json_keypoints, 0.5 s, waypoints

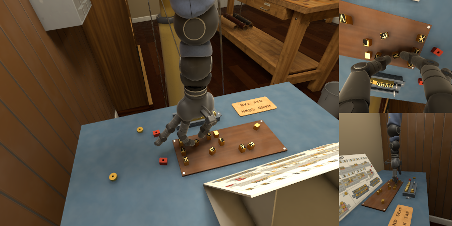R 238 -796 51, 0 1 -100, -73 -69 0, 72, tips 0 -22 176, 15 20 178, -15 125 156. Base. Camera 353 -1179 528, -34 65 -68, 92 38 -10
{"arm": {"points": [238.4, -797.1, 170.7, 271.4, -764.5, 50.8, 204.3, -828.1, 50.7], "thumb": [0.0, -22.2, 176.5], "index": [15.2, 20.3, 178.0], "middle": [-15.2, 125.3, 156.5]}, "base": [0.0, 0.0, 0.000]}

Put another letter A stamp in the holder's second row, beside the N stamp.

{"arm": {"points": [237.4, -797.0, 157.6, 271.6, -765.1, 37.6, 202.8, -828.6, 37.7], "thumb": [0.0, -22.3, 177.3], "index": [15.2, 20.2, 177.8], "middle": [-15.2, 126.6, 155.5]}, "base": [0.2, 0.3, 0.000]}
